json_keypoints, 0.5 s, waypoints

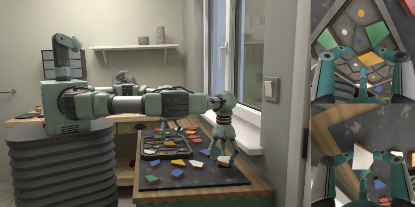R 574 -423 71, 0 0 -100, -30 96 0, 52, tips 0 -34 146, 30 17 146, -29 17 146. L 542 -37 74, 0 0 -100, 83 -56 0, 65, tips 0 40 147, 35 -20 147, -35 -20 147. Base. Camera -81 -1079 456, 46 87 -16, 88 -47 -4
{"right": {"points": [573.4, -423.1, 191.5, 584.2, -457.4, 71.5, 563.0, -388.9, 71.4], "thumb": [0.0, -33.6, 146.2], "index": [29.5, 16.8, 146.1], "middle": [-29.4, 17.1, 146.1]}, "left": {"points": [541.5, -37.0, 193.8, 576.7, -60.3, 73.7, 506.3, -12.7, 73.9], "thumb": [0.0, 40.4, 146.5], "index": [34.8, -20.2, 146.9], "middle": [-35.4, -20.4, 146.5]}, "base": [0.0, 0.0, 0.000]}

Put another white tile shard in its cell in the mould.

{"right": {"points": [556.6, -224.3, 197.9, 572.5, -247.5, 77.8, 539.5, -200.9, 78.0], "thumb": [0.0, -23.4, 143.7], "index": [16.3, 8.9, 141.7], "middle": [-16.0, 9.2, 141.8]}, "left": {"points": [606.0, 109.1, 192.4, 646.3, 96.4, 72.3, 565.0, 121.9, 72.5], "thumb": [0.0, 39.8, 146.5], "index": [35.1, -20.3, 146.9], "middle": [-35.3, -20.1, 146.5]}}
